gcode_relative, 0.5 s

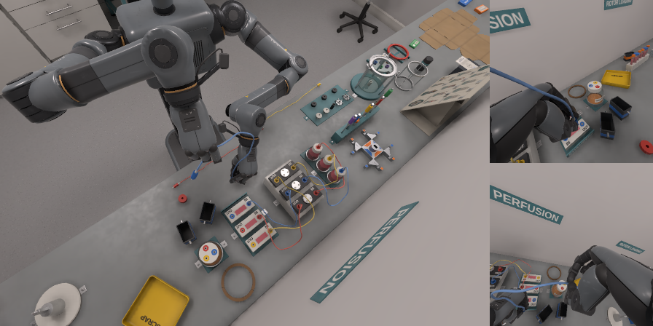R 581 -77 1302, 3 13 -99, 96 -27 -1, 0, tips 17 36 108, 24 49 109, 6 44 65, -13 42 58. L 569 -12 1022, -4 -41 -91, -99 12 -1, 0, tips 15 -38 122, 24 -56 127, 6 -43 120, -13 -42 57. Base. Camera 809 -144 1780, -33 23 -92, 47 88 6

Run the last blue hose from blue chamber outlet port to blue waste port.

T1 G91 G1 X4.4 Y-1.9 Z-81.1 A15.8 B-1.3 C-0.6 S0.0
T2 G91 G1 X7.5 Y20.2 Z108.9 A0.2 B0.6 C1.9 S0.0
